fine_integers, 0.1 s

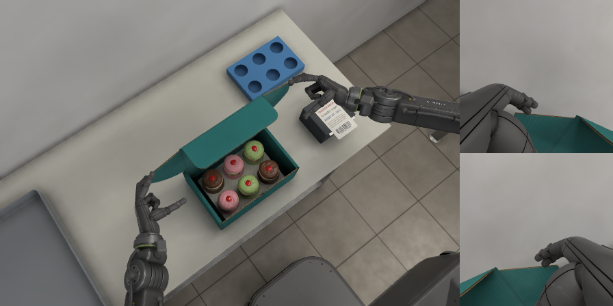R 567 -203 265, 29 91 -29, 96 -28 7, 81, tips 13 -8 104, 20 87 105, 5 87 105, -8 34 55, -18 33 50. L 569 195 267, 28 -91 -29, -96 -28 -6, 81, tips 13 9 104, 20 -87 105, 5 -87 105, -8 -34 56, -18 -33 50. Base. Camera 309 212 1139, 26 -20 -94, -59 -80 1
56724,-20273,26533,-16452,-12983,-12863,8060,1283,-825,10390,1984,8657,10469,536,8727,10521,-789,3353,5486,-1790,3298,4972,56940,19510,26717,16485,-12980,12771,8060,1260,866,10371,1957,-8707,10502,523,-8695,10510,-786,-3380,5576,-1766,-3289,5032,0,0,0

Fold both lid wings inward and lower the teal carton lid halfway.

58858,-23335,26607,-18088,-15604,-14121,8060,1290,-875,10378,1981,8729,10486,529,8733,10514,-789,3354,5491,-1777,3299,4982,59152,22514,26570,18094,-15693,13936,8060,1271,843,10370,1946,-8677,10520,517,-8718,10507,-787,-3380,5581,-1738,-3292,4956,-1,1,0
